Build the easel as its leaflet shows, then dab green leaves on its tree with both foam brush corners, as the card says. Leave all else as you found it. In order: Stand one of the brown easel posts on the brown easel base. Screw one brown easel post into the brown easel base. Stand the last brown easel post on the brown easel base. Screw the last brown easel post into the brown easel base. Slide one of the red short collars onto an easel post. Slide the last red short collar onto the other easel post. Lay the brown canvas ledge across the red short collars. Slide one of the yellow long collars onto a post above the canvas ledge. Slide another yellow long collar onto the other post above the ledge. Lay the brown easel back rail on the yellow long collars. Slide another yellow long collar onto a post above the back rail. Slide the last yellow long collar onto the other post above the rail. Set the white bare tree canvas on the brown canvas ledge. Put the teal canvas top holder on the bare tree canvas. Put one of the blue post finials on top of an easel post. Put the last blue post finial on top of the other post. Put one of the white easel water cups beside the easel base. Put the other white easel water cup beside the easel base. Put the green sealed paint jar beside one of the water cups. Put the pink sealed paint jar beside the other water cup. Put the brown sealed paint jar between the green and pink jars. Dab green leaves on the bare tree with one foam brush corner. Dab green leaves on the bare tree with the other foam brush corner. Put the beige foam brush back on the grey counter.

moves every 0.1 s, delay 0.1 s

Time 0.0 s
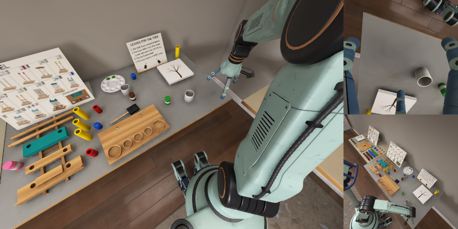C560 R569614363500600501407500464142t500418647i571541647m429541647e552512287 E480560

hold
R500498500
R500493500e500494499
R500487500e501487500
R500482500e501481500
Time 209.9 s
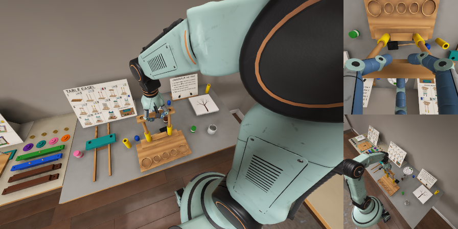C553 R482612333501600502401500517039t500475645i521510644m470517647e534510275 E483553

hold
Ri496501499m514491496
hold
hold
R501509499
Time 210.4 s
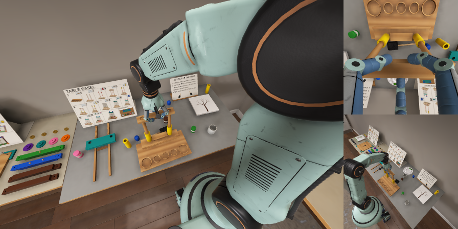C553 R482612333500600502401500517039t500475645i521510644m470517647e534510276 E483553

R501519499
R500530500
R500539499
R500544499
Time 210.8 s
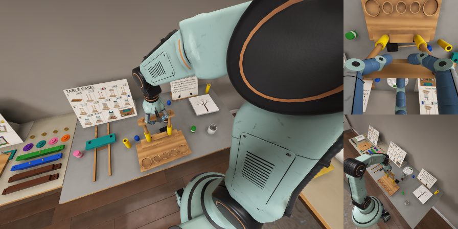C553 R482620333501600502401500517039t500475645i521510644m470517647e531511279 E483553

R500545499
R500540499i495502499m513490495
R501532499
R501522499
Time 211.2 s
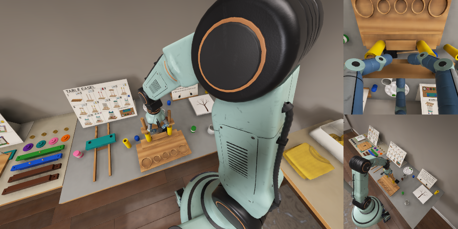C553 R482637333501600502401500517039t500475645i521510644m470517647e524516287 E483553

R501515499
R501508499
hold
Ri496502500
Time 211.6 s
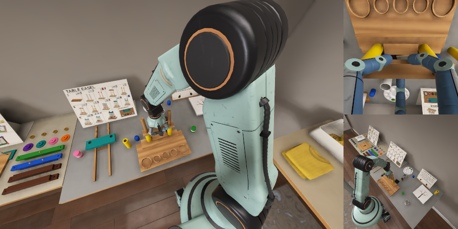C553 R482646333501600502401500517039t500475645i521510644m470517647e521518290 E483553

R500502499499500500500
hold
hold
Rt500503499i497502499m511493497
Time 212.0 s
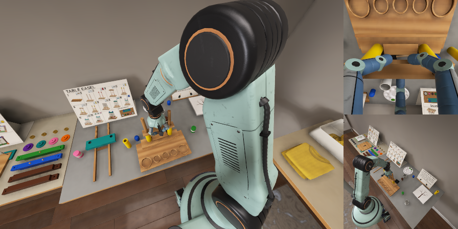C553 R482646333500600502401500517040t500475645i521510644m469517647e521518290 E483553

R500501499t500501500i499501500m504497499
Rt500499500i501501500m499500500
Rt500497500i503502500m498501500
Rt500494500i505503500m496502500
R500500500t500489501i510507502m495504500
Ri509506502
Ri507505502m500501500
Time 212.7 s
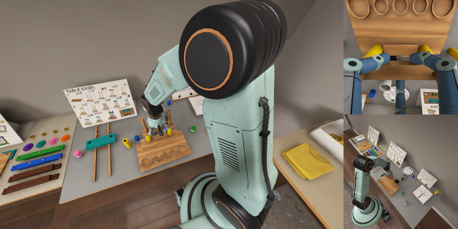C553 R482646333500600501401500517051t500469645i526513645m465519647e521518290 E483553

R500498500t500497501i504503501m503498500
R499491496
R498482491
R497475487
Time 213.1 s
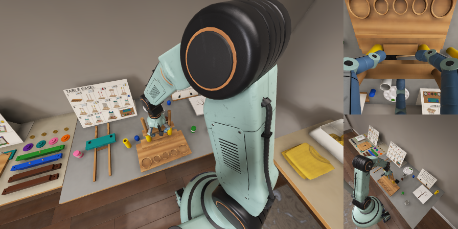C553 R482645333500600501401500517061t500462646i532518647m465520647e522518289 E483553

R497473483
R500477475
R501484467500500501500
R497492460
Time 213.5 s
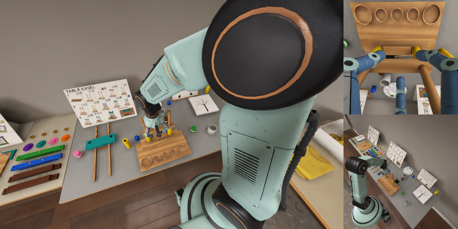C553 R481634326500600502401500517061t500462647i533519647m466519647e528512280 E483553

R490498457499500501500
R477506465
R466514477
R456523494499497500500
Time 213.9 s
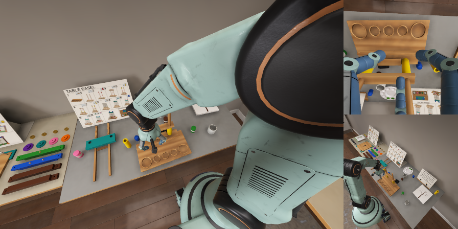C553 R476632308499600502401498517061t500462647i533519647m466519647e529510273 E483553

R448529509499494500500
R446533520499493500500
R448534526499493500500
R450534530500493501500
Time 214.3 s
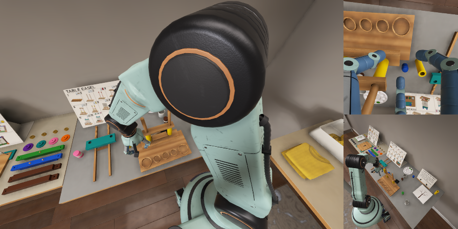C553 R455644309500600501401500510061t500462647i533519647m466519647e510520281 E483553

R452533531500493501500
R456532529500493501500
R464528526500495501500
R474523520501496501500
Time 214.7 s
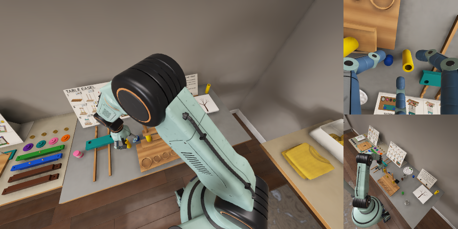C553 R434658321501600500400501499061t500462647i533519647m466519647e491537291 E483553

R484517513
R493509506500499501500
hold
hold
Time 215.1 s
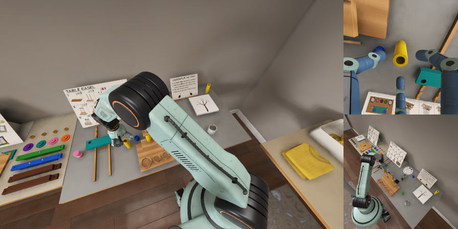C553 R426665327501600500400500496061t500462647i533519647m466519647e485547295 E483553

hold
Rt500505500i496498500m505497500
hold
Rt500505500i496498500m505497500
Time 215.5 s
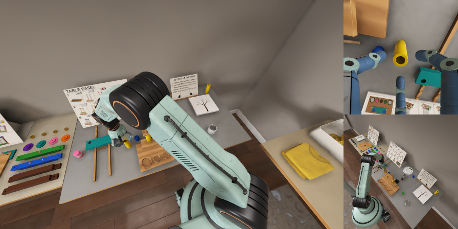C553 R426665327500600500400500495056t500464647i531518647m468518647e485547295 E483553

Ri497499500m504498499
Rt500505499i493496498m508496498
Rt500502499i497499499m503498499
R500505500t500500501i500500501m499501500
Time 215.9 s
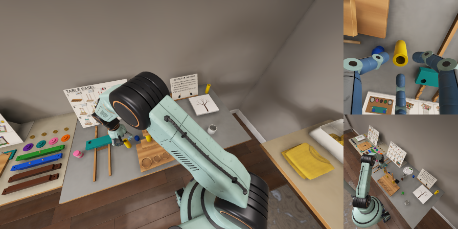C553 R426665327500600500400500495043t500470646i526515646m475514646e485547295 E483553

R500514500501500500500t500498501i502501501m497502501
R500520500
R500521500
R500516500
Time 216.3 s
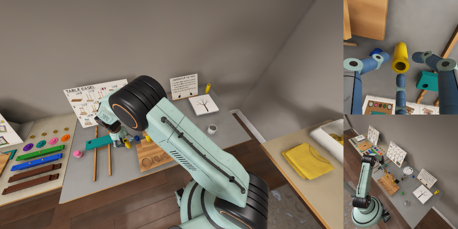C553 R426671327500600501400500495047t500468647i527516647m473515647e483550296 E483553

hold
R500501500
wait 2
Rt500506500i496498500m504498500
hold
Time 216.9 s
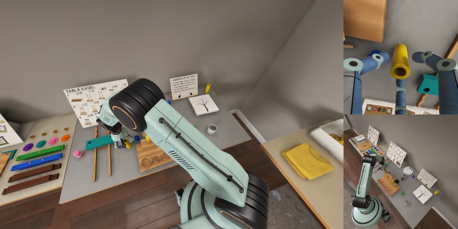C553 R426674327500600501400500495047t500468647i527516647m473516647e482553297 E483553

Rt500506500i496497500m504497500
Rt500506500i496497500m504497500
Rt500506500i496497500m504497500
Rt500506500i496498500m505498500
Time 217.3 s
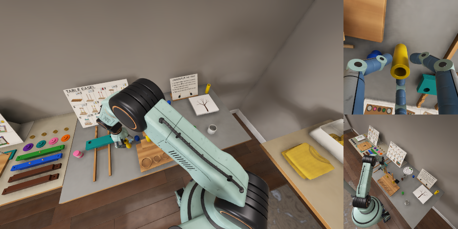C553 R426674327500600501400500495036t500475647i523513647m477513647e482553297 E483553

Rt500506500i496498500m505498500
Rt500501500i499500500m501500500
Rt500504498i495497498m505497498
Rt500507496i491494495m509494495
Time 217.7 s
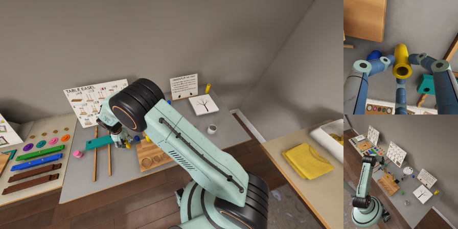C553 R426674327500600501400500495029t500480648i520512647m480512647e482552297 E483553

Rt500509495i488493494m512492494
hold
R500496500m511494495
R500488500t500508497i490494496
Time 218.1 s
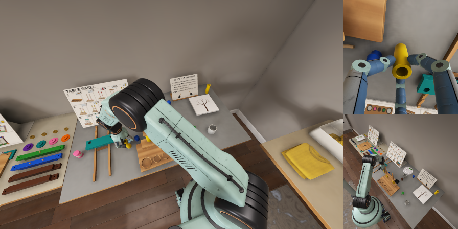C553 R426674327500600501400500495026t500481646i519511646m481511646e482553297 E483553

R500483500
R500483500
R500488500
hold
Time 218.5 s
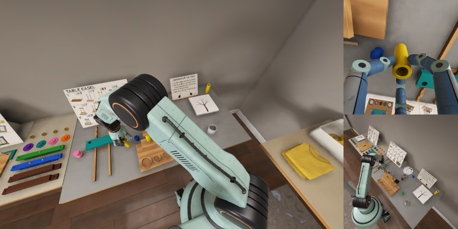C553 R426667327500600501400500495026t500481646i519511646m481511646e484549296 E483553

hold
hold
R500489500
R501477501500502500500
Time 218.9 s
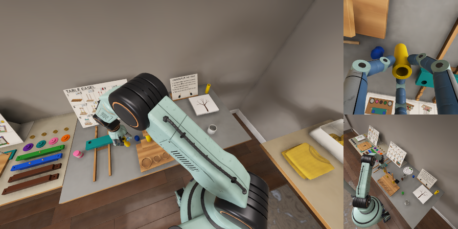C553 R426666327500600501400500495026t500481646i519511646m481511646e485548295 E483553

R504463501500503500500
R507451500499504500500
R512442500499506500500
R518438501499507500500
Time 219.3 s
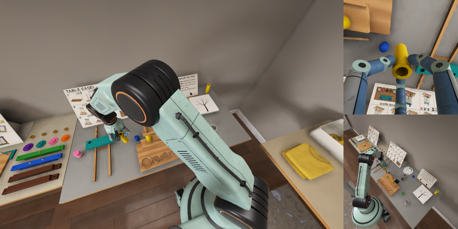C553 R429648327499600500400499501026t500481646i519511646m481511646e491539292 E483553

R520438502499507500500
R522438502499507500500
R524437503499506500500
R527439503499505500500
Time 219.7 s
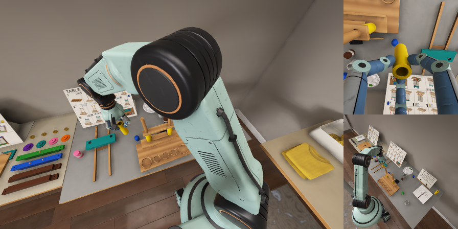C553 R438620328498600499401498511026t500481646i519511646m481511646e504525287 E483553

R533443503499504499500
R539449504
R542459504
R540471504
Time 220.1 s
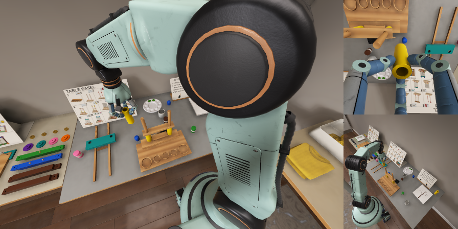C553 R453596330498600499401498515026t500481646i519511646m481511646e520515280 E483553

R531484503
R520495502
R509500501
hold
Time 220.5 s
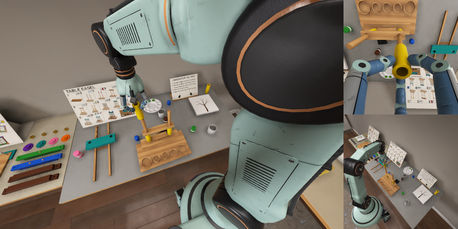C553 R465591331498600499401498515026t500481646i519511646m481511646e530511276 E483553

R500500500
hold
hold
R501502499
R501504499500500501500
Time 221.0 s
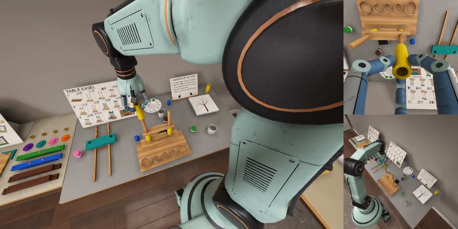C553 R465591331499600499401499515026t500481646i519511646m481511646e530510276 E483553

R501505498
R501506498499500501500
R500505500
R500505500500500500500
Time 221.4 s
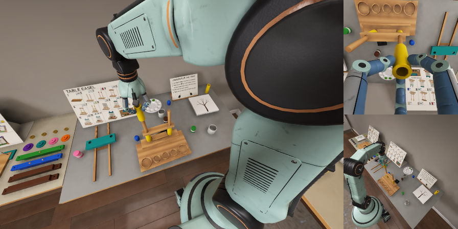C553 R466593330497600498401498515026t500481646i519511646m481511646e530510276 E483553

R500506500i490493495
R500506500
R500505500
R500503500t500505498i493495496m508495496
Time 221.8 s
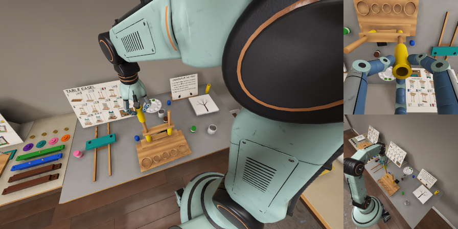C553 R466596330497600498401498515026t500481646i519511646m481511646e530511276 E483553

Ri493496497
hold
Rm508496497
R500501500
R500507500
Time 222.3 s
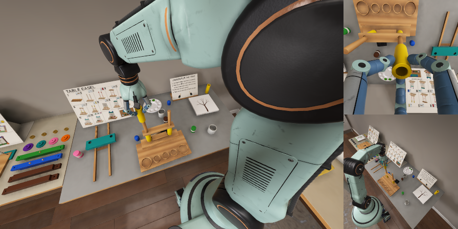C553 R466596330497600498401498515026t500480646i519511646m481511646e530511276 E483553

R500516500
R500526500
R500534500
R500539500
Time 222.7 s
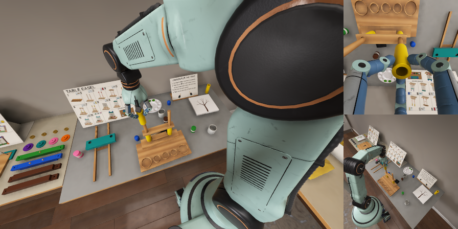C553 R466603330498600498401498515027t500480646i519511646m481511646e528511278 E483553

R500541500t500507497i491495496m509494495
R501535499t500508497i490494495m511494495
R501527499i489494495
R501519500m511494495
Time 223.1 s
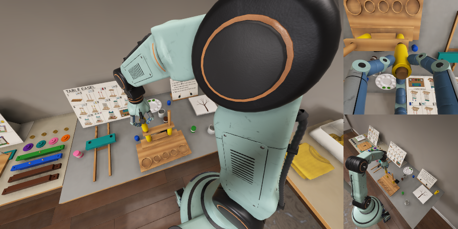C553 R466620330498600498401498515026t500480646i519511646m481511646e524514282 E483553

R500512500
R500506499
hold
hold
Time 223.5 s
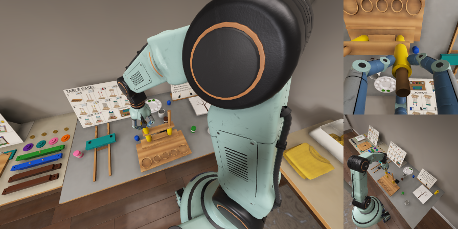C553 R465625330497600498401498515026t500481646i519511646m481511646e522515284 E483553

R500500500
hold
hold
hold
R500500500
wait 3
Ri490494496m510494496
R500501500t500504499i495497498m505497498
Rt500499500i501500500m500501500
R500502500t500498500i502501500m498501500
Rt500496500i504502500m496502500
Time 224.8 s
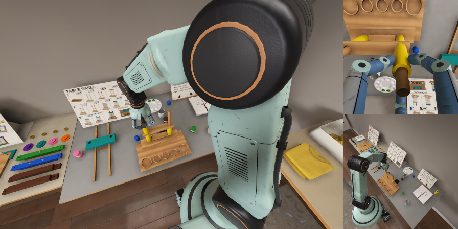C553 R465625330497600498401498515028t500479647i520511646m480512646e522515284 E483553

Rt500496500
Rt500495500
hold
hold
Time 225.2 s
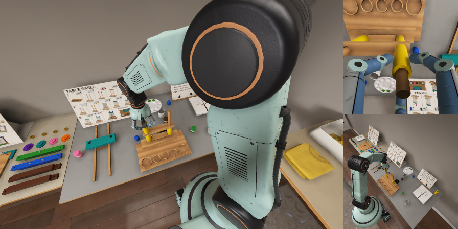C553 R466626330498600498401498515037t500474647i523513646m477513646e522515284 E483553

Rt500499500
hold
Ri500501500
Rm500501500
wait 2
R500490500t500494500i505503500m495503500
R501478500
R501469500
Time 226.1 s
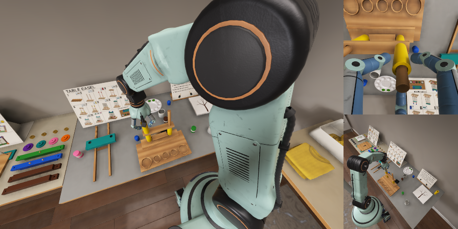C553 R466623330497600498401498515043t500470647i525515646m474515646e522515283 E483553

R502465502
R510467511
R521474522
R534484534
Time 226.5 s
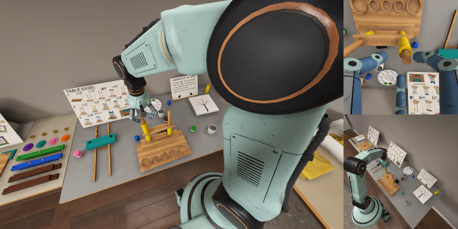C553 R469608334497600498401498515050t500467647i528517646m472517646e528512280 E483553

R542495542
R547505545
R547513544500501499500
R547519543
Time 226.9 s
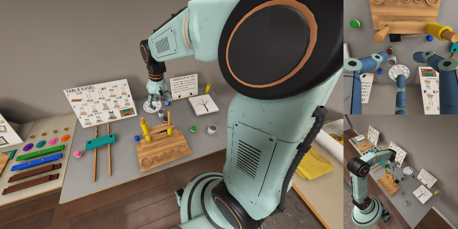C553 R487607352497600498401497516050t500467647i528517646m472517646e532512284 E483553

R546523542501501499500
R546525542504505499500
R545526540506508498500
R546527540507510497500
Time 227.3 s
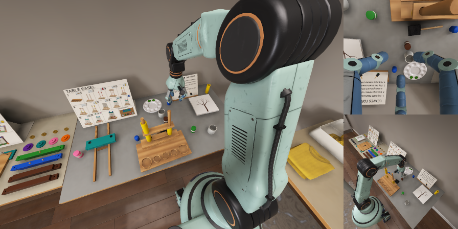C553 R508617371498600501402498521050t500467647i528517646m472517646e535517295 E483553

R545526540507511497500
R545526540508512497500
R545526540508513496500
R545527541508513496500
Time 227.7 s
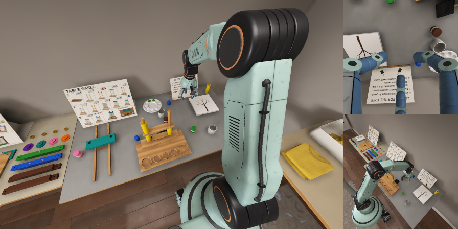C553 R528628389502599510407499537050t500467647i528517646m472517646e539523306 E483553

R544527541508513496500
R545528540508512495500
R545527540507512495500
R545528541507512495500
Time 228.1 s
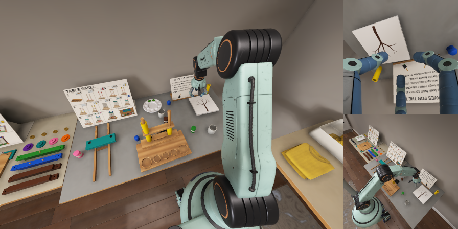C553 R546638405510598518415499552050t500467647i528517646m472517646e545533319 E483553

R544528540506511495500
R540526537505509495500
R534522532505507496500
R525516524504505497500
